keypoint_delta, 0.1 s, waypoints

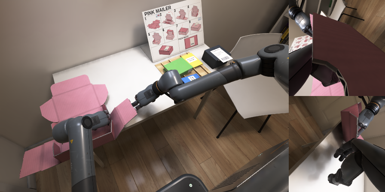R -9 674 444, -18 90 40, -87 4 -49, 48, tips 16 14 123, 26 78 125, 6 79 124, -13 40 67. L -208 687 343, -22 87 45, -89 0 -45, 25, tips 16 -25 124, 25 -68 127, 6 -65 126, -14 -68 123. Base. Camera 1501, 0 81 59, 100 0 0

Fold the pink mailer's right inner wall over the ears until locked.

R530480511496501496504499500t500500501i500500500m500498500r500501500 L494495499482510469542510495t500516499i502484497m500482500r499488499 B500500500
